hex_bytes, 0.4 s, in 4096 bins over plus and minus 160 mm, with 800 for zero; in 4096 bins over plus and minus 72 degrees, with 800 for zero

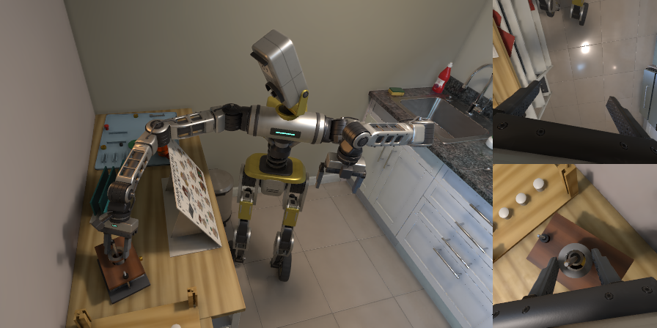R -347 916 576, -9 90 -43, -98 0 20, 54. L 354 702 722, 0 100 0, 99 0 -11, 110. Base. Camera 1047, 5 66 75, 100 -8 0

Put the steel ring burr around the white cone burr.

7AA805896800800800990800800800800800800000800800800
